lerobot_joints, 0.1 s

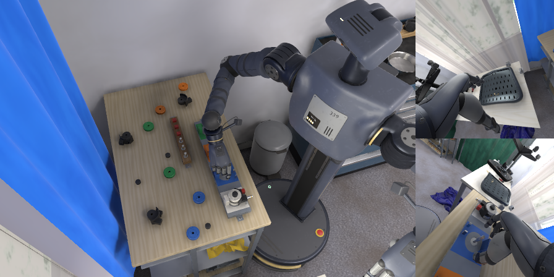R joints -11 52 -13 126 68 -62 -35, 338 -205 66, -1 4 -100, 41 91 3, 45, tips 15 6 124, 15 87 126, 6 44 74, -10 41 63, -21 38 58. L joints 79 96 -47 134 90 -83 39, 380 360 400, 0 0 -100, -100 0 0, 96, tips 15 12 123, 21 -106 124, 4 -106 125, -13 -107 122, -28 -104 102. Torso joints 845. Base. Camera 809 235 1199, -38 -43 -82, -75 66 0
{"right_j1.pos": -11.1, "right_j2.pos": 51.8, "right_j3.pos": -12.6, "right_j4.pos": 126.5, "right_j5.pos": 67.9, "right_j6.pos": -62.1, "right_j7.pos": -35.2, "right_grip.pos": 46, "right_thumb_x.pos": 14.9, "right_thumb_y.pos": 6.0, "right_thumb_z.pos": 124.5, "right_index_x.pos": 15.3, "right_index_y.pos": 87.4, "right_index_z.pos": 125.8, "right_middle_x.pos": 6.4, "right_middle_y.pos": 43.9, "right_middle_z.pos": 74.1, "right_ring_x.pos": -9.6, "right_ring_y.pos": 40.9, "right_ring_z.pos": 63.3, "right_little_x.pos": -21.4, "right_little_y.pos": 38.0, "right_little_z.pos": 58.2, "left_j1.pos": 78.9, "left_j2.pos": 95.9, "left_j3.pos": -47.0, "left_j4.pos": 133.5, "left_j5.pos": 89.8, "left_j6.pos": -83.4, "left_j7.pos": 39.4, "left_grip.pos": 100, "left_thumb_x.pos": 15.1, "left_thumb_y.pos": 12.0, "left_thumb_z.pos": 123.1, "left_index_x.pos": 21.1, "left_index_y.pos": -105.7, "left_index_z.pos": 124.2, "left_middle_x.pos": 4.0, "left_middle_y.pos": -106.2, "left_middle_z.pos": 125.3, "left_ring_x.pos": -12.5, "left_ring_y.pos": -106.9, "left_ring_z.pos": 121.5, "left_little_x.pos": -28.1, "left_little_y.pos": -104.4, "left_little_z.pos": 102.2, "t1.pos": 845.0, "forward.pos": 0.0, "left.pos": 0.0, "turn_left.pos": 0.0}

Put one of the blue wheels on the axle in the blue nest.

{"right_j1.pos": -10.2, "right_j2.pos": 52.2, "right_j3.pos": -12.1, "right_j4.pos": 127.4, "right_j5.pos": 68.2, "right_j6.pos": -63.0, "right_j7.pos": -33.5, "right_grip.pos": 47, "right_thumb_x.pos": 14.9, "right_thumb_y.pos": 6.4, "right_thumb_z.pos": 124.4, "right_index_x.pos": 15.3, "right_index_y.pos": 87.6, "right_index_z.pos": 125.7, "right_middle_x.pos": 6.5, "right_middle_y.pos": 44.0, "right_middle_z.pos": 74.2, "right_ring_x.pos": -9.6, "right_ring_y.pos": 40.9, "right_ring_z.pos": 64.8, "right_little_x.pos": -21.4, "right_little_y.pos": 38.3, "right_little_z.pos": 59.2, "left_j1.pos": 78.9, "left_j2.pos": 95.9, "left_j3.pos": -47.0, "left_j4.pos": 133.5, "left_j5.pos": 89.8, "left_j6.pos": -83.4, "left_j7.pos": 39.4, "left_grip.pos": 100, "left_thumb_x.pos": 15.1, "left_thumb_y.pos": 12.0, "left_thumb_z.pos": 123.1, "left_index_x.pos": 21.1, "left_index_y.pos": -105.7, "left_index_z.pos": 124.2, "left_middle_x.pos": 4.0, "left_middle_y.pos": -106.2, "left_middle_z.pos": 125.3, "left_ring_x.pos": -12.5, "left_ring_y.pos": -106.9, "left_ring_z.pos": 121.5, "left_little_x.pos": -28.1, "left_little_y.pos": -104.4, "left_little_z.pos": 102.2, "t1.pos": 845.0, "forward.pos": 0.0, "left.pos": 0.0, "turn_left.pos": 0.0}
